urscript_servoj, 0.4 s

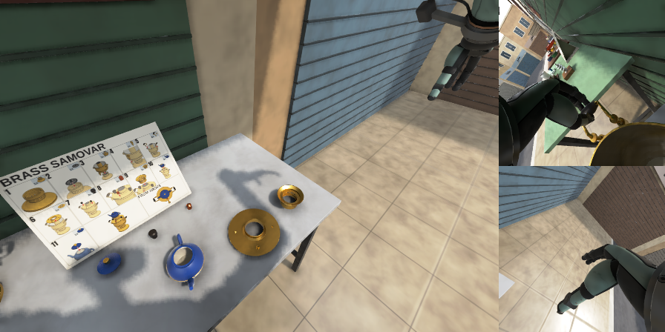R joints 130 87 -99 90 -143 122 -142, 520 -439 480, 1 0 -100, 50 -87 1, 81, tips 13 -10 103, 18 89 104, 3 90 105. L joints 45 105 -65 62 105 -94 129, 286 797 239, -7 4 -100, 54 -84 -7, 13, tips 13 -26 104, 20 -52 105, 5 -51 106. Torso joints 220. Base. Camera 162 -8 630, 74 -9 -67, -10 -99 2
servoj([2.2643, 1.5226, -1.7313, 1.5652, -2.5022, 2.1363, -2.4733]) # right
rq_move(0) # right
set_thumb([0.013, -0.010, 0.103]) # right
set_index([0.018, 0.089, 0.104]) # right
set_middle([0.003, 0.090, 0.105]) # right
servoj([0.7925, 1.8352, -1.1426, 1.0852, 1.8272, -1.6387, 2.2451]) # left
rq_move(213) # left
set_thumb([0.013, -0.026, 0.104]) # left
set_index([0.020, -0.052, 0.105]) # left
set_middle([0.005, -0.051, 0.106]) # left
set_torso([0.220])
set_base([0.000, 0.000, 0.0000])

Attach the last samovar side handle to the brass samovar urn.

servoj([0.7828, 1.8315, -1.1473, 1.0924, 1.8232, -1.6239, 2.2527]) # left
rq_move(255) # left
set_thumb([0.015, -0.044, 0.097]) # left
set_index([0.018, -0.043, 0.102]) # left
set_middle([0.005, -0.043, 0.101]) # left
set_base([0.000, 0.000, -0.0003])
